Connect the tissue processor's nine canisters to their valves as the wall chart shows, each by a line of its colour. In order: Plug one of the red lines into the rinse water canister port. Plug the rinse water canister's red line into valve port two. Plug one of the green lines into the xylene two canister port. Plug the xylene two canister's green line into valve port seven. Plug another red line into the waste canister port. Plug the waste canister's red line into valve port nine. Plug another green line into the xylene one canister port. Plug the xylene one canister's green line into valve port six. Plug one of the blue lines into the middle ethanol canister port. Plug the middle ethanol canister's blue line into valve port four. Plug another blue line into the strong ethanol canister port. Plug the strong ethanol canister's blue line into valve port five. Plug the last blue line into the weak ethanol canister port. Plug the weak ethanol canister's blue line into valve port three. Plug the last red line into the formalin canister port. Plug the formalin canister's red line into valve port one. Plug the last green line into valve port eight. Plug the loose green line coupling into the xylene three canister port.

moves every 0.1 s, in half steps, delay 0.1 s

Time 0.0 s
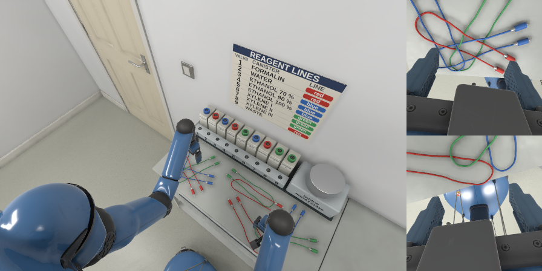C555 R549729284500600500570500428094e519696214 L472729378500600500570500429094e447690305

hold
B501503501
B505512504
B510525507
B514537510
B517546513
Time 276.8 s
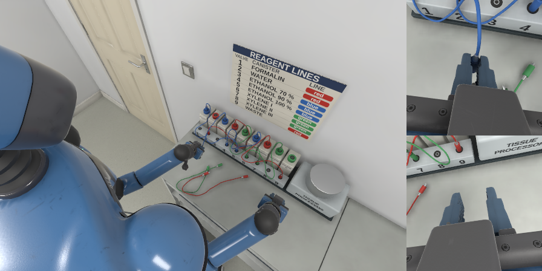C555 R563717316542574552578500437034e470699253 L487742399538568563581508442012e394700325

L572492551533498462500
L563500556519500476500
L551506558509500488500
L536506551
L524504538
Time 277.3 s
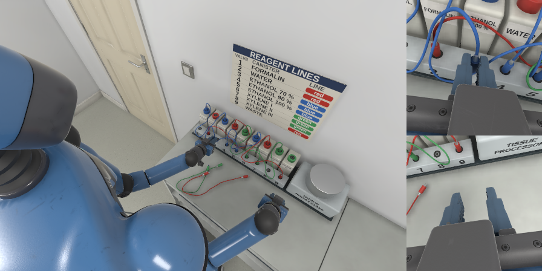C555 R563717316542574552578500437034e470699253 L503741412550542576583500444012e405699330

L511502519500500500500
L504500505
hold
hold
L497506499
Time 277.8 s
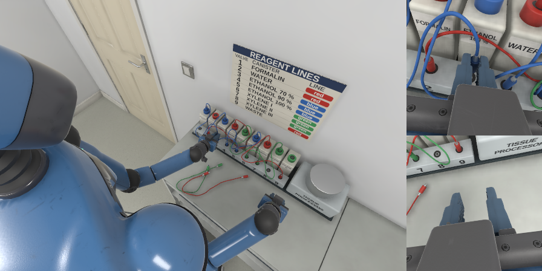C555 R563717316542574552578500437034e470699253 L506742417551541576583500444012e410698333

L497514499
L499518498
L500516500
L500516500
L499518498498500501500
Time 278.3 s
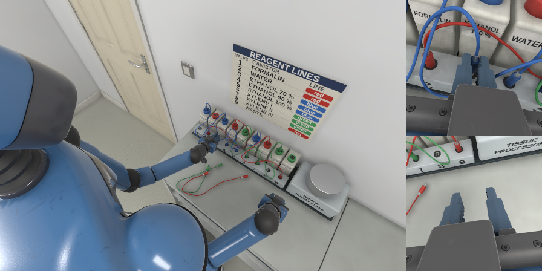C555 R563717316542574552578500437034e470699253 L506745417551541576583500444012e410698334

L499522498496500501500
L499530496495500504500
L497542497493500505500
L497556497491502505500
L497552497489502506500
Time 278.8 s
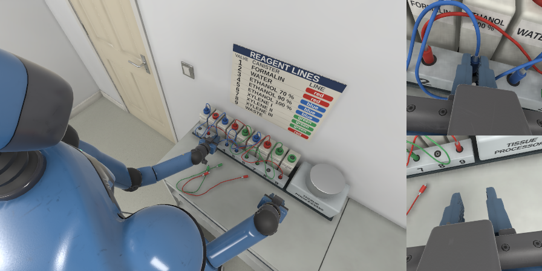C555 R563717316542574552578500437034e470699253 L506749417551541576583500445012e412697335

L497550497488500509500
L497534497490500508500
L497516499495500504500
L497504499497500503500
L499494498498500501500
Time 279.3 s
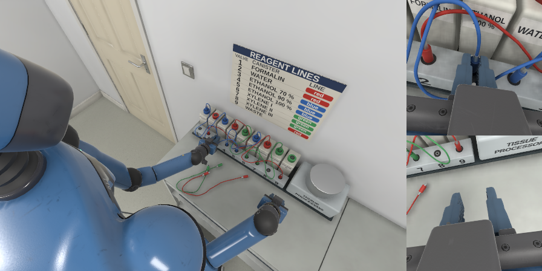C555 R563717316542574552578500437034e470699253 L506749417551540576583500444012e411698335

L499492498500500500500
hold
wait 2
L499492498502500499522
hold
hold
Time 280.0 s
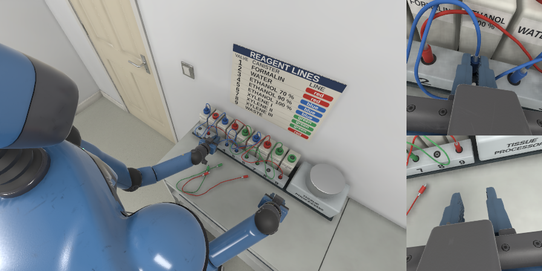C555 R563717316542574552578500437034e470699253 L506749417551541576583500444012e411698334

hold
L497500497
hold
R501502502499498498500 L499500498
R496506508492490495500 L492488490
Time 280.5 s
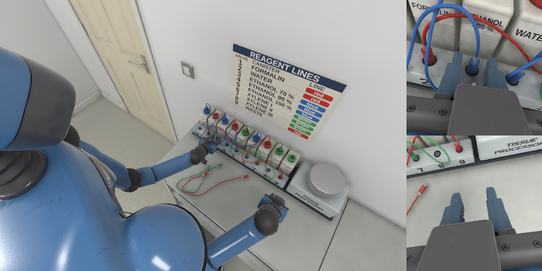C555 R563717316542574552578500437034e470699253 L506747417551541576583500444034e411698334

R491512516484482486503 L483470476
R485518524475470479500 L474450463
R479524531465460474505 L466434453
R478526538459454470500 L454426451498500501500
R479530542459450468507 L442428457496502501500
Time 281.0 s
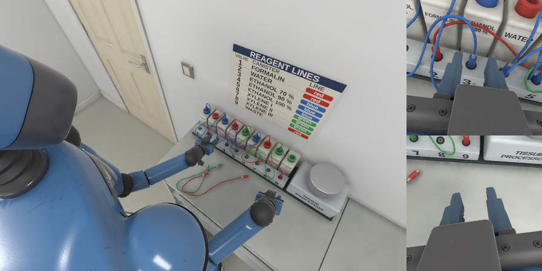C555 R560722322543578546589473463038e472699252 L499735408551541576583500444034e397700326

R479530542457448471500 L422444484491502505500
R476532540456448473500 L406464511487502511500
R476532540457448475500 L397476527485502512500
R477530542458446477504 L395482532485504512500
R477530542456446478500 L395484532485504512500
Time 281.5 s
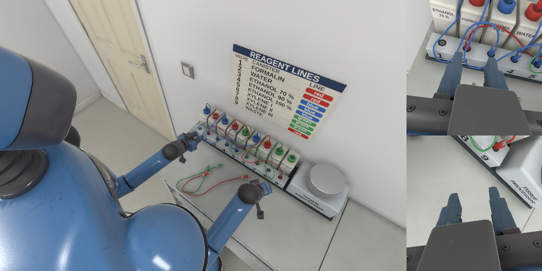C555 R554730333544582535583448518041e476700254 L478724407549551570582500443034e386699318

R476530540456446480500 L396484531483504512500
R478530540457444482500 L397484533483504512500
R478532540455444482504 L399486532484504514500
R476532540456444484500 L405488530485504512500
R477530542457444486500 L414488527487502511500
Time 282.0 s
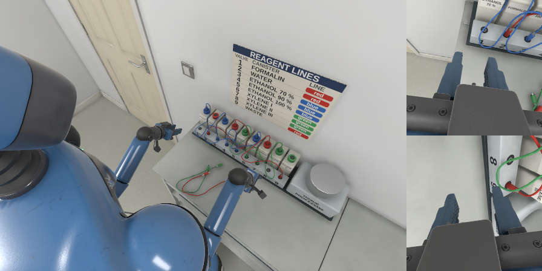C555 R548738344545586523548455575049e482700262 L450719415546567559579500439034e388698311

R477530542455444489500 L434490522490502508500
R479532542456446490503 L456496514492500507500
R484538544463452492500 L477498508
R489544546471460496500
R495538540480474497500 L500500500500500500500
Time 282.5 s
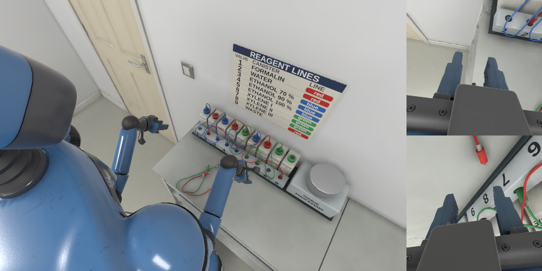C555 R542749357546588510494492599052e487697278 L435717420542574552578500437034e393699315

R498528530489484498500
R499516515496492499500
hold
hold
hold
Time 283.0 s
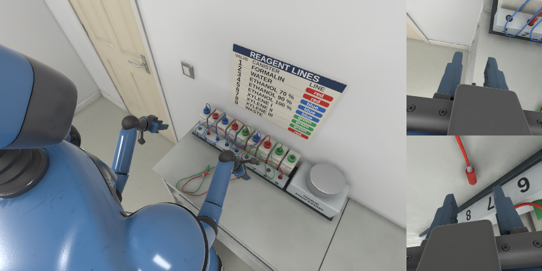C555 R542755363546588508483500599052e488696283 L435717420542574552578500437034e393699315

hold
hold
R500516500500500500482
R497532499
R497536499500502500500
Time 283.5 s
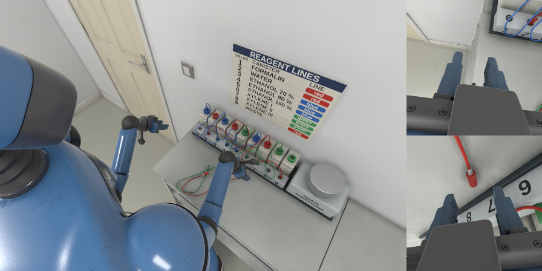C555 R541758362546588508483500599052e488696283 L435717420542574552578500437034e393699315

R497532499
R498528501
R500522500
R499512498
R499504498
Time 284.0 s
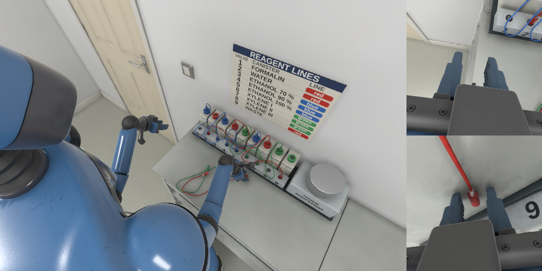C555 R541765362547588508484500599034e488695284 L435717420542574552578500437034e393699315

hold
R499504498500500500466
hold
hold
R499504498499500503500
hold
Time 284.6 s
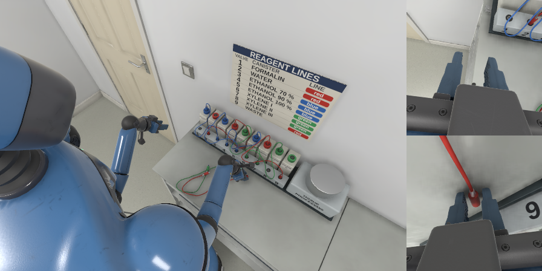C555 R541765362546588507484500599013e488695284 L435717419542574552578500437034e393699315

hold
R502504499500500500500
hold
hold
R500480500505502507500
R494456500511504513500
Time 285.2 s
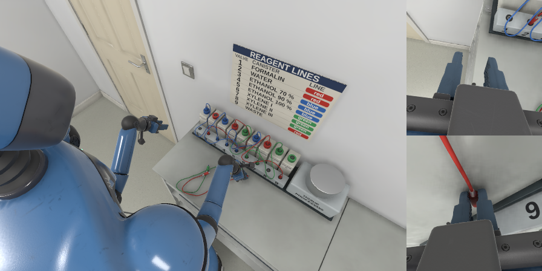C555 R541763362545589508485498599012e488695284 L435717420542574552578500437034e393699315

R475430501522510524500
R451416499533516537500
R425418498537520548500
R405424496539522556500
R399428498539522560500
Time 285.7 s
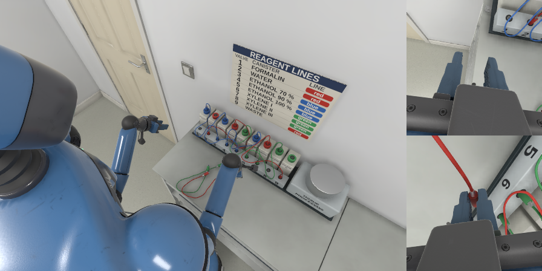C555 R525743362514594531506468594012e485698271 L435717420542574552578500437034e393699315

R400426500535520562500
R408418499533518562500
R416408498529518562500
R429398498524516559500
R442390500522512556500
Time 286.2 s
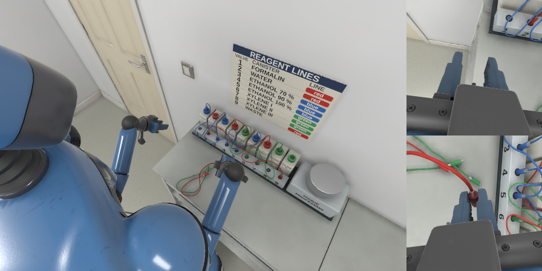C555 R503722362476579556541456580012e482700262 L435717420542574552578500437034e393699315

R458384500518510551500
R470382500514508546500
R479378501513506542500
R482376502512504540500
R484378502510504539500
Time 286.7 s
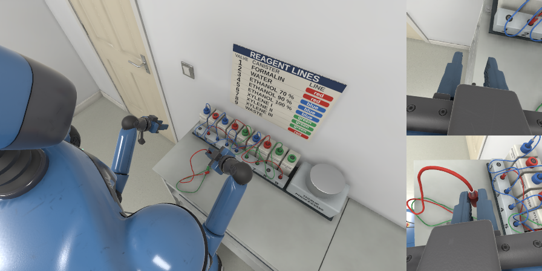C555 R494686361450551570566470569012e484699265 L435717420542574552578500437034e393699315

R485378501510504539500
R485378499512502538500
R485378499510500539500
R485382499510500539500
R489392500509500535500
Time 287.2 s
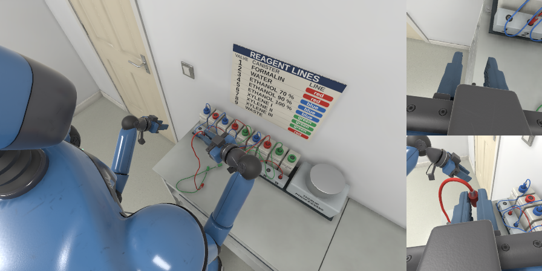C555 R490656361439527575575488565012e491698272 L435717420542574552578500437034e393699315

R500418494508498527500
R512444487505498519500
R521468482502500512500
R527484480502500506500
R529494479501500504500
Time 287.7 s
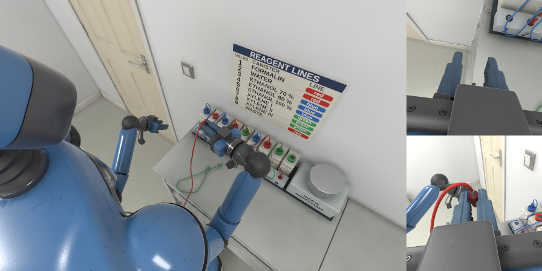C555 R493639358435511575575499566012e498696277 L435717420542574552578500437034e393699315

R529500481
R529504481
R529506481
R529504479
R529504479
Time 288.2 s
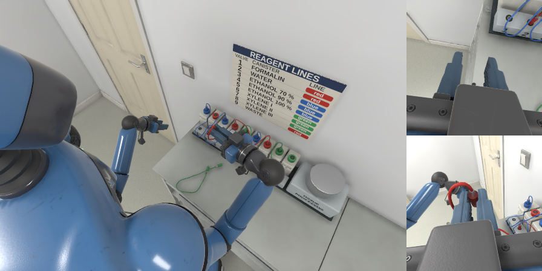C555 R501640352435510575575500566012e500695275 L435717420542574552578500437034e393699315

R529504479
R529506479
R527508482
R525514482
R522528484497502499500
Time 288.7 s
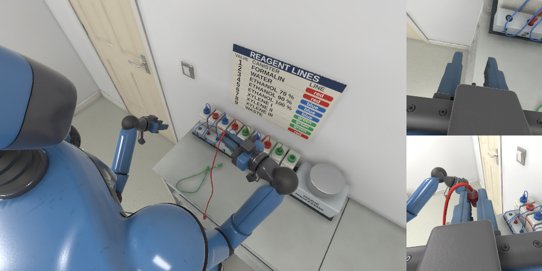C555 R509642347435510575575500566012e502695273 L435717420542574552578500437034e393699315

R517546489495504498500
R509568495490506497500
R503588501489508498500
R497594516485512495500
R494590536481516494500
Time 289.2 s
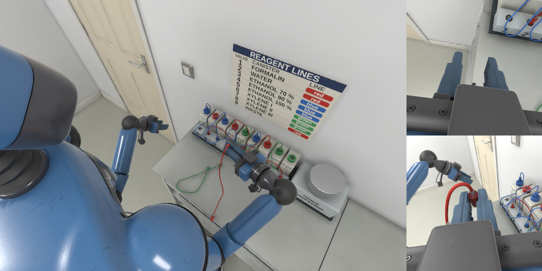C555 R511662347440519578580504560012e492698266 L435717420542574552578500437034e393699315

R490576567476524494500
R487562594474530492500
R485556605474534492500
R486554607478536491500
R486552607480538492500
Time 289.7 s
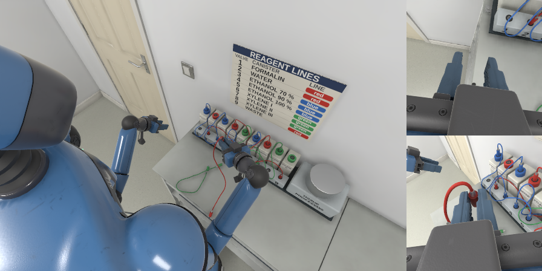C555 R508681371464541584593509535012e487699268 L435717420542574552578500437034e393699315

R486550607485540493500
R484550608487540494500
R484550608492540495500
R486548609494542494500
R486550609497542492500
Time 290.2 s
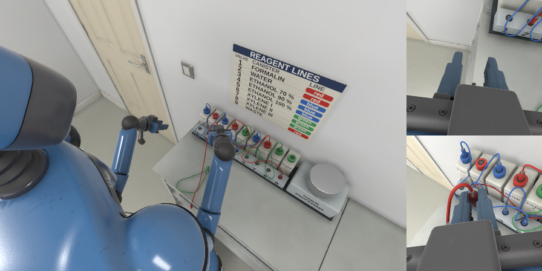C555 R504696400499552585600505498012e485697279 L435717420542574552578500437034e393699315

R484548608502542493500
R485548605504540494500
R487544600507536495500
R492540594507530495500
R504534586505520496500
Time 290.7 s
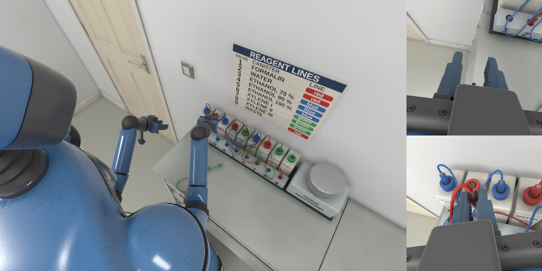C555 R501710428531549582593500464012e480689300 L435717420542574552578500437034e393699315

R514528574504512499500
R517520558
R518512543503502501500
R511504524
hold
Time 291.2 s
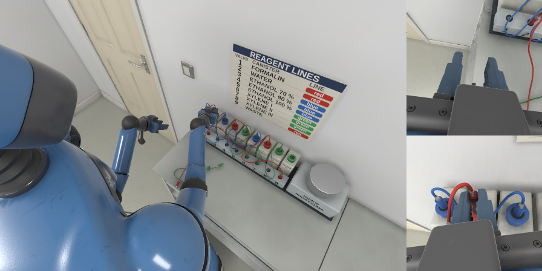C555 R504716442536547581591500459012e481679315 L435717420542574552578500437034e393699315

hold
hold
hold
R502500499
hold
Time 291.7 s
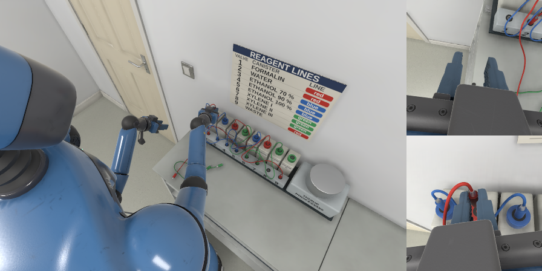C555 R504715442536547581591500459012e481679315 L435717420542574552578500437034e393699315

R500502500
R500510500
R500518500
R500520500
R500520500
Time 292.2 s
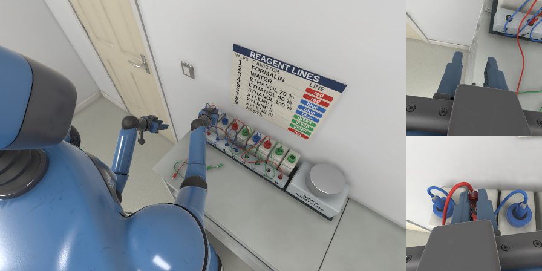C555 R504718442536547581591500459012e481679315 L435717420542574552578500437034e393699315

R500518500
R500516500498500501500
R499520498496500501500
R499532498494500502500
R499546498493500505500
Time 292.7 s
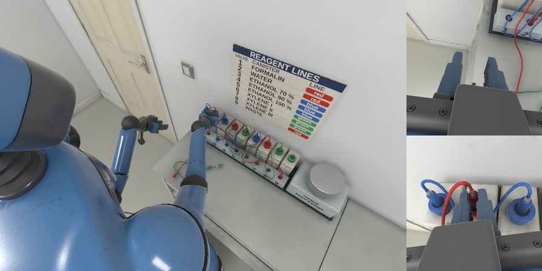C555 R504722442536547581591500459012e481677317 L435717419542574552578500437034e393699315

R499558498489500506500
R499558498
R501550497
R501536497491500503500
R501518497494500502500
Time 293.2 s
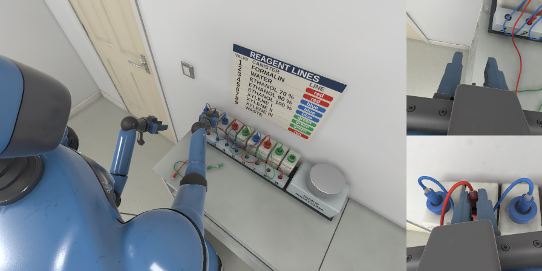C555 R504723442536546581591500459012e481676318 L434716418542574552578500437034e393699315

R500506500496500501500
R500496500500500500500
R500494500
hold
hold
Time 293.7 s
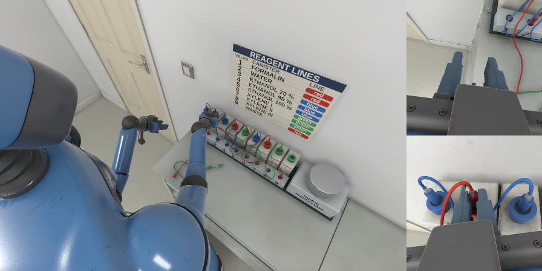C555 R504723442536547581591500459012e481678316 L435717420542574552578500437034e393699315

R498496501
R498498501500500500510
R500498500500500500508
hold
hold
hold
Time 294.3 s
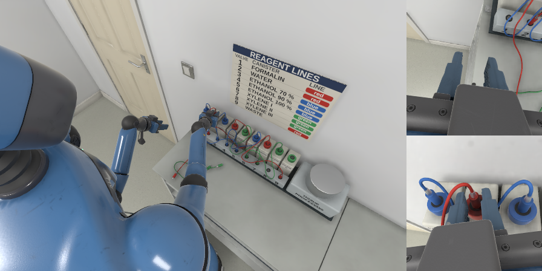C555 R505723442536546581591500459021e481678316 L435717420542574552578500437034e393699315

L500500500
R500500500500500500480
R500498500
hold
hold
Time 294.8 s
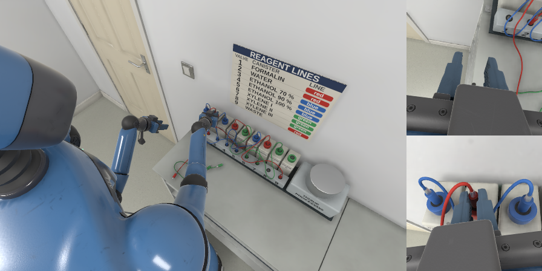C555 R505723442536547581591500459012e481678316 L435717420542574552578500437034e393699315

hold
hold
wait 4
R499504498496500501500
R499514498494500502500
R499532498492500503500
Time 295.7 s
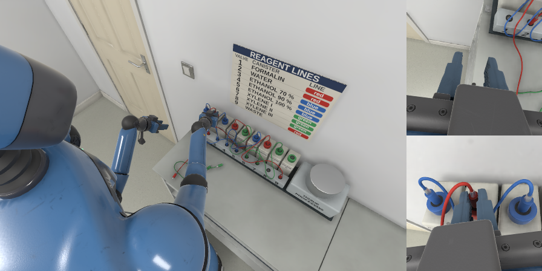C555 R505723442536548580591500459012e481677317 L435717420542574552578500437034e393699315

R499548496491500503500
R501552496
R501550496
R501534497491500503500
R501516497494500502500
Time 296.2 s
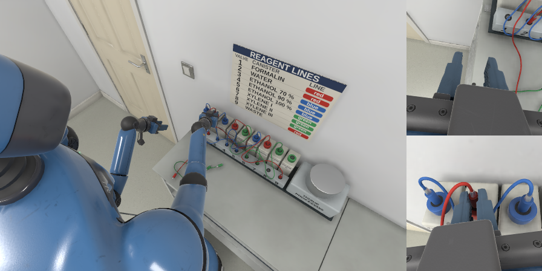C555 R505723442536546581591500459012e481677318 L434717419542574552578500437034e393699315

R501504497498500501500
R500494500500500500500
R500492500
hold
hold
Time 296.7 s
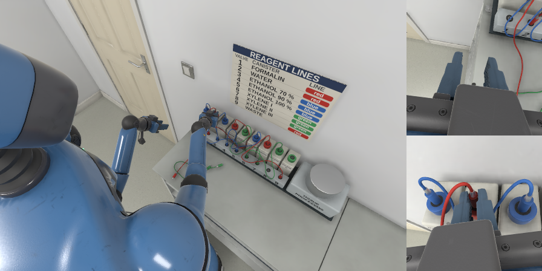C555 R505723442536547581591500459012e481678316 L435717420542574552578500437034e393699315

hold
R499478498
R499464498
R499450498
R499442498
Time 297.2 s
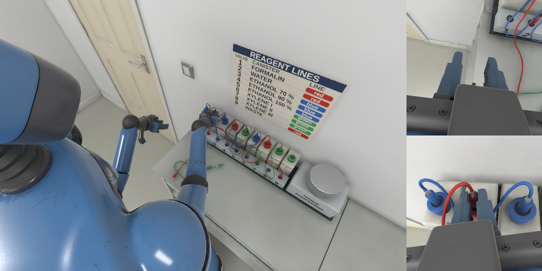C555 R505720442535549580591500459012e481679316 L435718421542574552578500437034e393699316

R499458496
hold
hold
hold
hold
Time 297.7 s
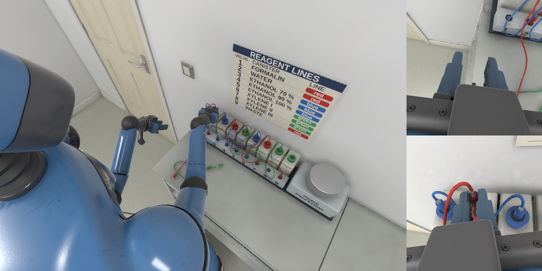C555 R505715442536546581591500459012e481679315 L435717420542574552578500437034e393699315

hold
R498498494
R498500494
hold
hold
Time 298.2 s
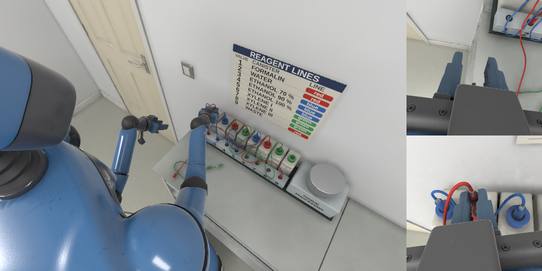C555 R504715441536546581591500459012e481679315 L435717419542574552578500437034e393699315

hold
R500490500
R500472500
R499440498
R500414500
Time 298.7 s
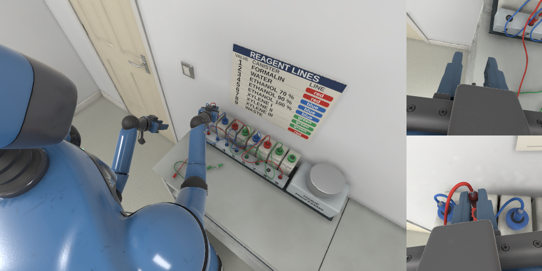C555 R505709442536547581591500459012e481680314 L435717420542574552578500437034e393699315

R503414503
R506436506
R511504513
R512568517
R507588508
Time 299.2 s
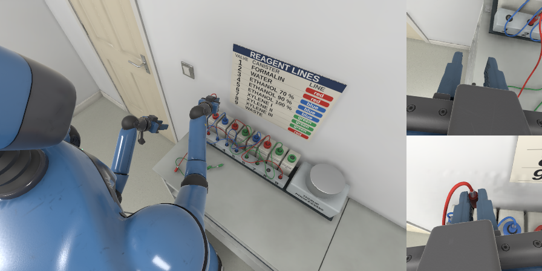C555 R506703444536547581591500459012e482677317 L435717420542574552578500437034e393699315

R499576496
R490554484
R484530480
R489510487
hold
